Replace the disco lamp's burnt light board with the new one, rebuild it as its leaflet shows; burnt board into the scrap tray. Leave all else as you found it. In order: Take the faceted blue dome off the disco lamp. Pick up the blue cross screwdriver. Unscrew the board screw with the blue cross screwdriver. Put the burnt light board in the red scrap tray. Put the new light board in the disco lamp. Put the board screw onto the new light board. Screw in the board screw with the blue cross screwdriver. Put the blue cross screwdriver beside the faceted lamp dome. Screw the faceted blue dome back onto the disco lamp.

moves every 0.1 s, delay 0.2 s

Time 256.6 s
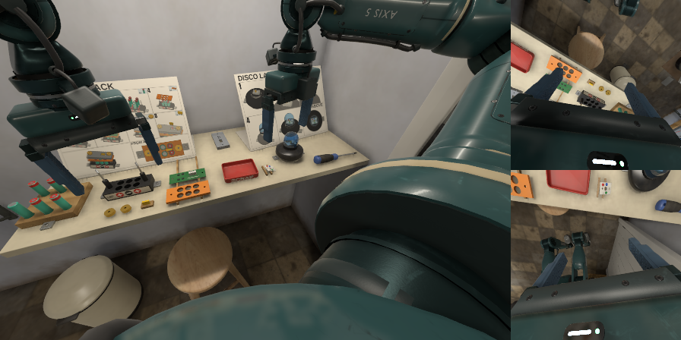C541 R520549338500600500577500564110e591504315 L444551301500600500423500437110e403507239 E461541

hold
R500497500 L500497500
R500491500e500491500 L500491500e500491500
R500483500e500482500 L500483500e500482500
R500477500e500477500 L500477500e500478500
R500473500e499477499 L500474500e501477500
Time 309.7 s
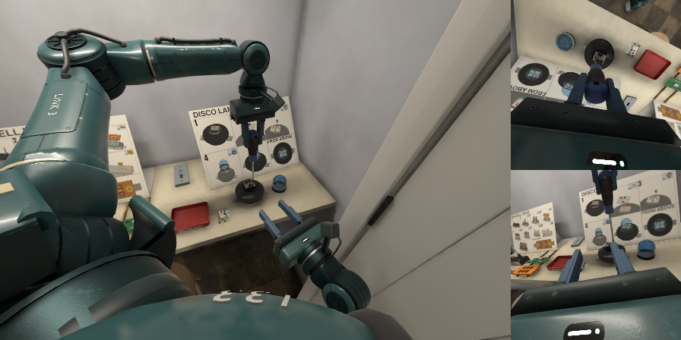C540 R512588314446500584584500554050e566617203 L501567356499600500416499446033e431513328 E533540

L500503501501448500500
L500503501501467500500
hold
L500503501500498500500
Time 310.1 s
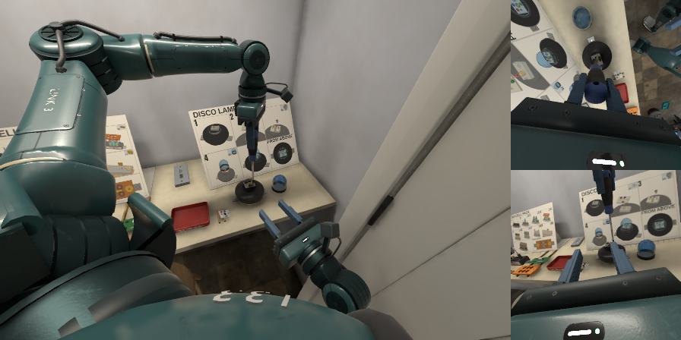C540 R512588314446500584584500554050e566617203 L501567356499600500483500401033e431511327 E533540

hold
hold
L500499500
L499496500501504499500e498496498
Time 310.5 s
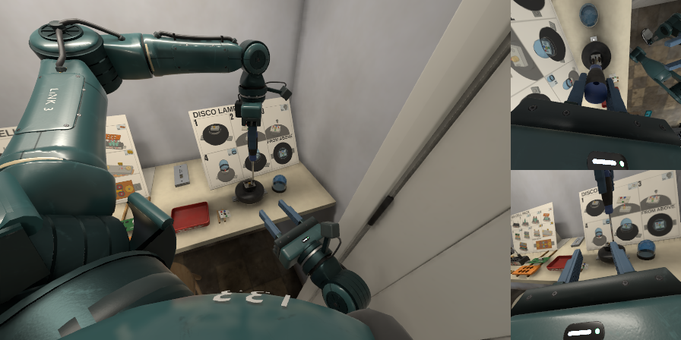C540 R512588314446500584584500554050e566617203 L501567356499600500493499400033e431511327 E533540

L499495499501524499500e499498499
L500496499500545500500e499503501
L500499500500555500500e499506502
L500500501500557499500
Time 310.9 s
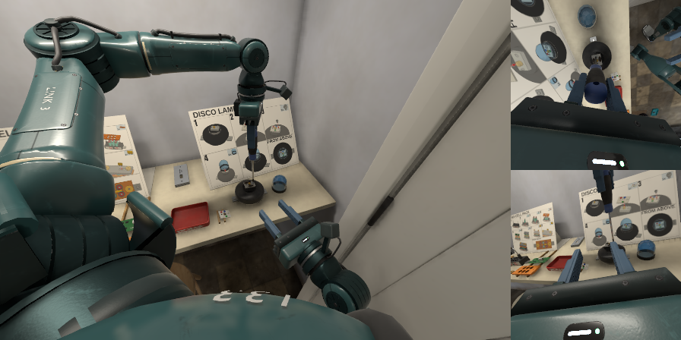C540 R512588314446500584584500554050e566617203 L500566355500600501478500402033e431510326 E533540

L499500500500557500500
L499499500500557500500e499505502
L500500500500557500500
L500500500500557500500
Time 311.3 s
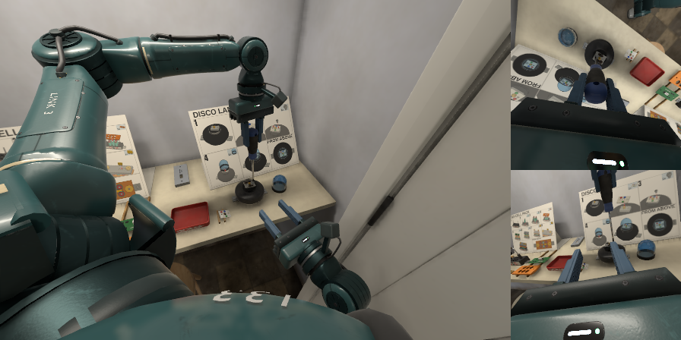C540 R512588314446500584584500554050e566617203 L500566355500600501412500452033e430513328 E533540

L500500500500557500500e500504501
L500500500500557500500
L500499500500557500500
L500500500500557500500e499503501
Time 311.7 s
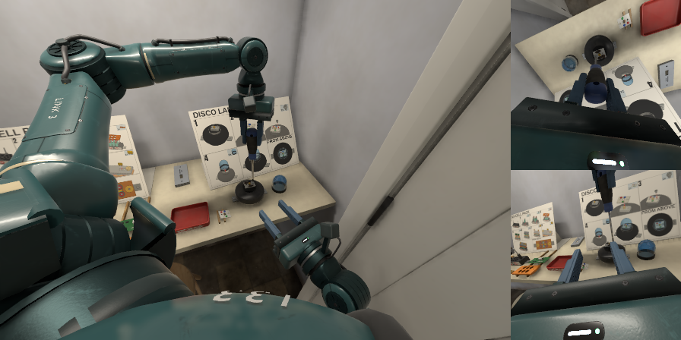C540 R512589314446500584584500554050e566617202 L500566355500600500407500536033e430516328 E533540

L500500500500557499500
L500500500500557499500
L500500501500558500500e500504501
L500500501500557500500
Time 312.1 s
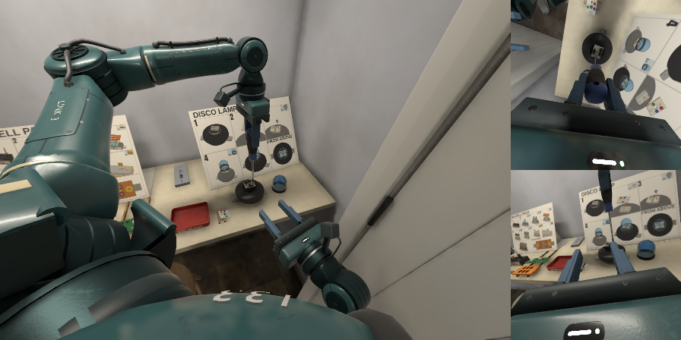C540 R512589314446500584584500554050e566617203 L500566355501600500467500594033e429518329 E533540

L501499500500557500500
L500500500500558500500e501502501
L500500499500558499500
L501500499500557499500
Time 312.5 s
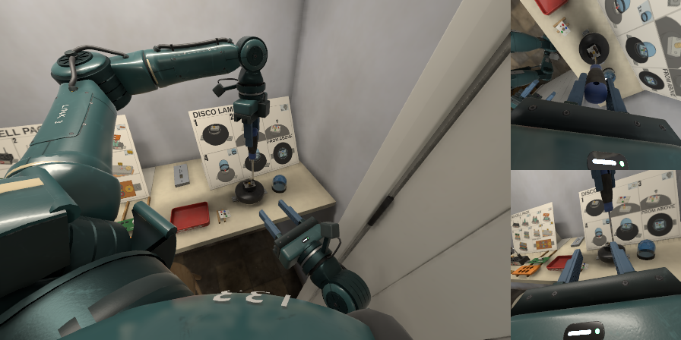C540 R512588314446500584584500554050e566617203 L500566356500600499551500586033e430520330 E533540

L500500500501557500500e501502501
L500500500501553500500
L500501500500533499500
L500504500
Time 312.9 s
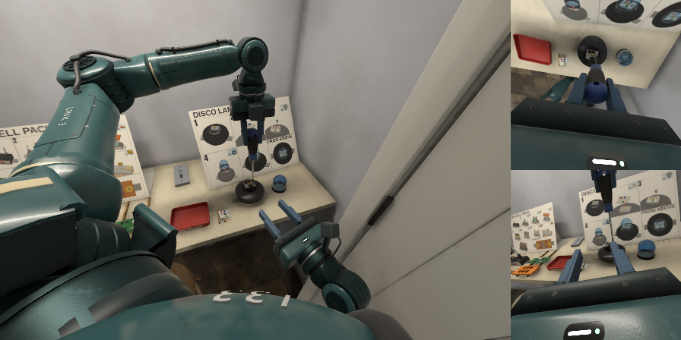C540 R512588314446500584584500554050e566617202 L500566355500600499599500516033e430521330 E533540

L500505500500502500500
L500506500500496501500
L500504500500476500500
L500504500500454500500e499497499
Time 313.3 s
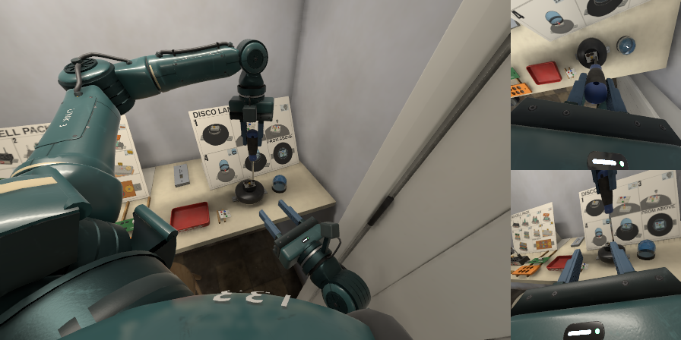C540 R512588314446500584584500554050e566617202 L500567355500600500599500487033e430522330 E533540

L500504501499444500500e499495498
L500504501499442500500e499495498
L500504500500442500500
L500504500500442500500
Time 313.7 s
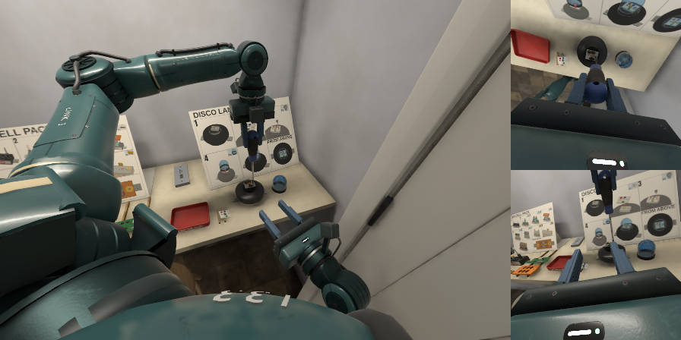C540 R512589314446500584584500554050e566617203 L500567356500600500591500542033e430521330 E533540

L500504501500442500500
L500504501499442500500e498496498
L500504500500442500500e499494498
L500504500500442500500e499495498
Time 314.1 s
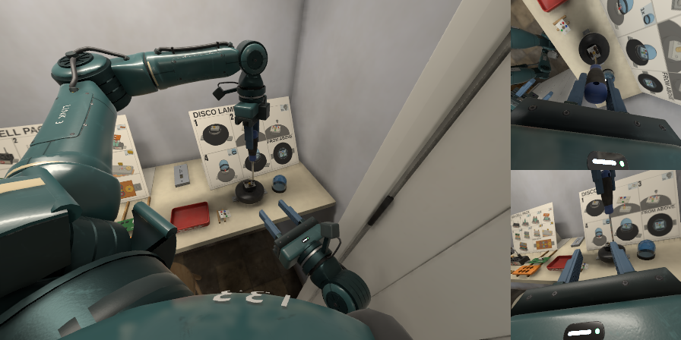C540 R512588314446500584584500554050e566617203 L500567356500600500527500596033e430520330 E533540

L500504501500441500500
L500504501500442500500
L500504500500442500500
L500503500500441500500e500495498
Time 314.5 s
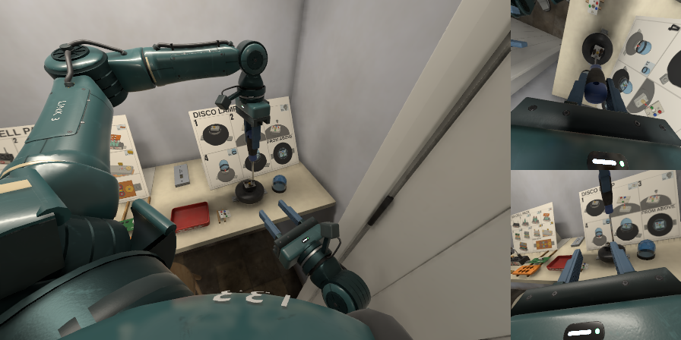C540 R512588314446500584584500554050e566617203 L500567355500600500443500582033e430517329 E533540

L500504501500441500500
L500504501500442500500
L500503500500442500500e500494498
L500503500500442500500
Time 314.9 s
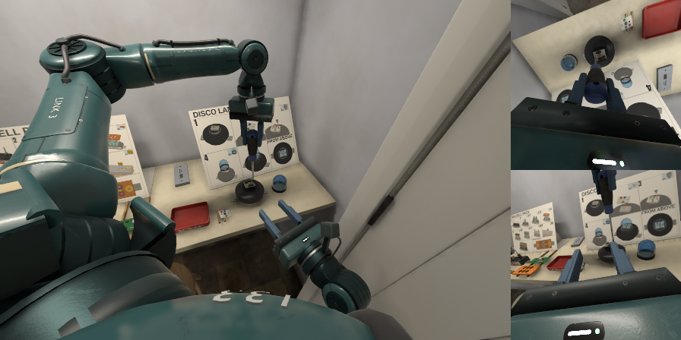C540 R512588314446500584584500554050e566617203 L500567355500600501401500510033e430515328 E533540

L500503500500442500500
L500503501500441500500e502493498
L500503501500441500500
L500503500500446500500
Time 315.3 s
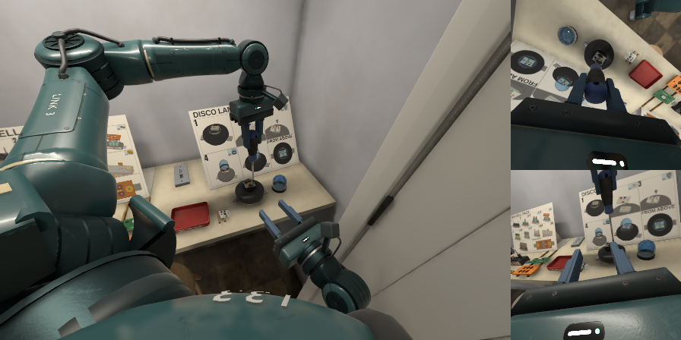C540 R512588314446500584584500554050e566617203 L500567355500600501428500431033e430514328 E533540

L500503500500466500500
hold
L500503501500497500500
hold
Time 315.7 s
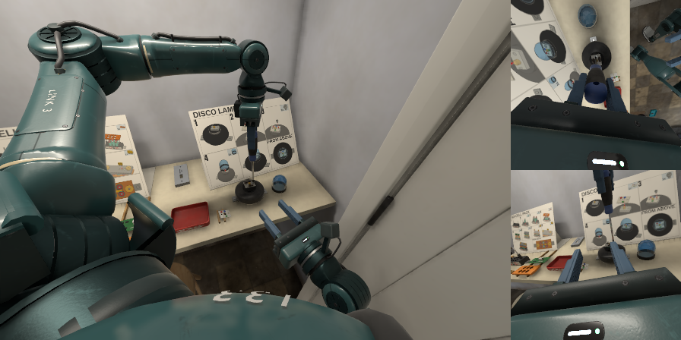C540 R512588314446500584584500554050e566617203 L500567355500600500491500400033e431511327 E533540

hold
L500499500
L500496500500504500500
L500495500500524500500e500499500
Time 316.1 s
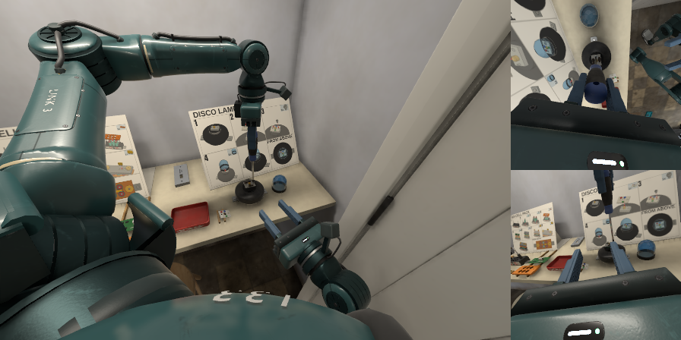C540 R512588314446500584584500554050e566617203 L500567355499600500494500400033e431511327 E533540

L500496500500545500500e500501501
L500499500500555500500e499504501
L499500500500557500500
L499500500500557500500
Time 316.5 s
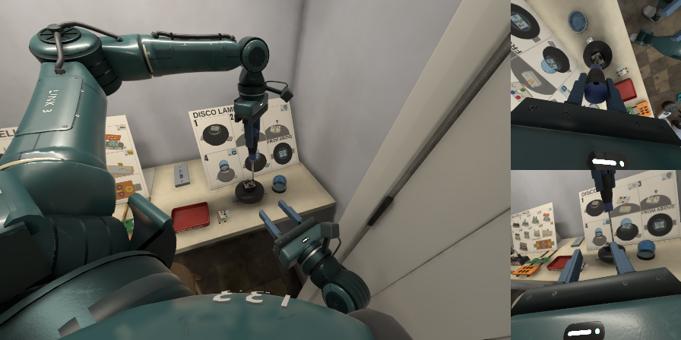C540 R512589314446500584584500554050e566617203 L500566355499600501450500414033e431512327 E533540

L500500501500556499500e499505502
L500500500500557500500
L500500500500558500500
L500500500500558500500e500504501
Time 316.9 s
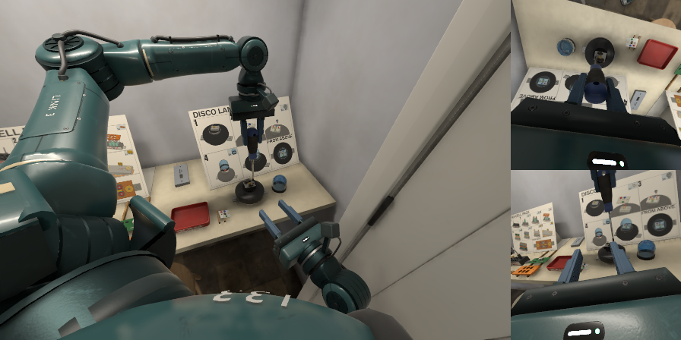C540 R512588314446500584584500554050e566617203 L500566355500600501402500482033e430514328 E533540

L500500500500557500500
L500499500500557500500
L500500501500557500500e500505502
L500500501500557499500
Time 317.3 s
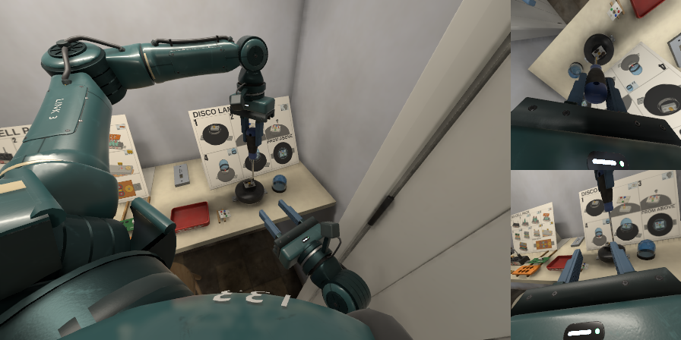C540 R512588314446500584584500554050e566617203 L500565355500600501423500564033e430516328 E533540

L500499500500558499500e500502501
L500500500500557500500
L501500500501557500500
L500500500500557500500e501503501
